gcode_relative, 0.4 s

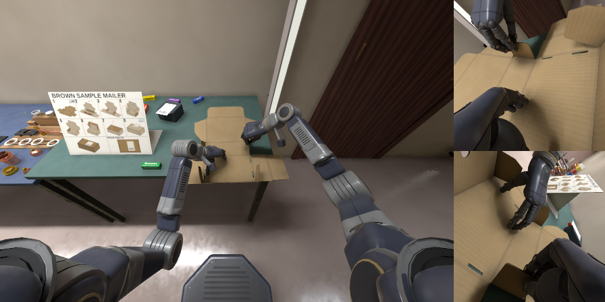R 629 -110 855, 31 3 -95, 1 100 3, 0, tips 12 42 124, 21 53 126, 1 54 126, -13 47 122, -28 49 109. L 531 51 797, 3 -1 -100, -74 67 -3, 96, tips 16 8 124, 21 -106 124, 3 -108 125, -12 -107 121, -28 -103 103. Base. Head 0 49. Camera 111 -1 1381, 66 0 -75, 0 -100 0

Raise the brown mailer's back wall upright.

T1 M100 (index) 0.0 -1.1 0.3
T1 M100 (middle) -1.0 5.3 4.1
T2 G91 G1 X-1.3 Y-0.3 Z6.2
T2 M100 (thumb) 2.2 6.7 -2.1
